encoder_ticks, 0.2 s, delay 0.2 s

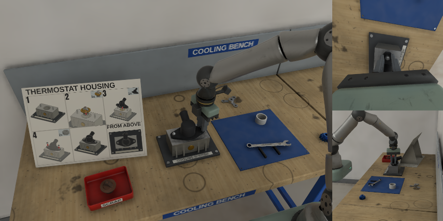R joints 20 42 53 106 -42 53 -52, 514 163 953, 0 1 -100, -97 -25 0, 19. Torso joints 551. Camera -142 477 1657, 73 -19 -66, -26 -96 -1
2280,2531,2655,3256,1568,2654,1461,19,551

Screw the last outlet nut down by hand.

2333,2594,2751,3254,1481,2711,1015,19,552
